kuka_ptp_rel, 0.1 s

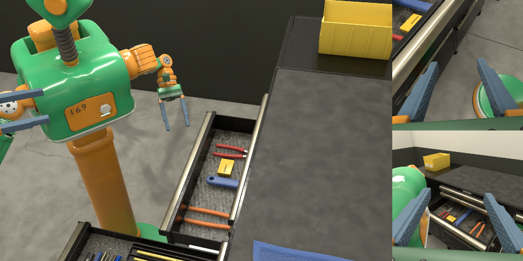R joints 42 42 38 130 -43 93 11, 212 -116 494, 13 99 -11, 98 -14 -11, 80. L joints -54 -14 82 83 -78 99 -122, 12 282 76, 78 -20 -60, -26 -97 0, 58. Torso joints 811. Camera 1064 -138 1114, -66 31 -69, 48 87 -7

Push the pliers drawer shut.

L: PTP_REL {A1 0.09, A2 0.12, A3 -0.08, A4 -0.29, A5 -0.08, A6 -0.08, A7 -0.18}
